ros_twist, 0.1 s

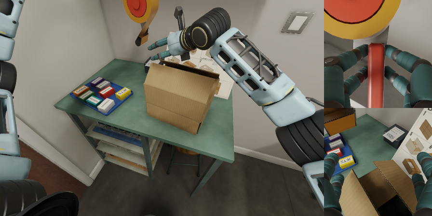R 620 167 306, 60 62 -51, 72 -69 0, 109, tips 18 -63 132, 19 63 131, -19 62 131, -19 -63 131. L 641 325 509, 90 -31 -31, 16 89 -42, 15, tips 18 13 131, 19 -17 131, -19 -17 131, -19 13 131. Base. Head 18 46. Camera 132 28 511, 66 22 -72, 31 -95 0

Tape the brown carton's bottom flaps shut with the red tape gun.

right_twist: {linear: {x: -0.001, y: 0.002, z: -0.121}, angular: {x: 0.00, y: 0.00, z: 0.00}}
right_gripper: {position: 0.108}
right_thumb: {thumb_x: 0.000, thumb_y: 0.012, thumb_z: -0.009}
right_index: {index_x: 0.000, index_y: -0.012, index_z: -0.003}
right_middle: {middle_x: 0.000, middle_y: 0.000, middle_z: 0.000}
right_ring: {ring_x: 0.000, ring_y: 0.012, ring_z: -0.003}
left_twist: {linear: {x: 0.000, y: 0.000, z: 0.000}, angular: {x: 0.00, y: 0.00, z: 0.00}}
left_gripper: {position: 0.000}
left_thumb: {thumb_x: 0.000, thumb_y: 0.000, thumb_z: 0.000}
left_index: {index_x: 0.000, index_y: 0.000, index_z: 0.000}
left_middle: {middle_x: 0.000, middle_y: 0.000, middle_z: 0.000}
left_ring: {ring_x: 0.000, ring_y: 0.000, ring_z: 0.000}
cmd_vel: {linear: {x: 0.000, y: 0.000}, angular: {z: 0.00}}
head: {pan: 0.00, tilt: 0.00}
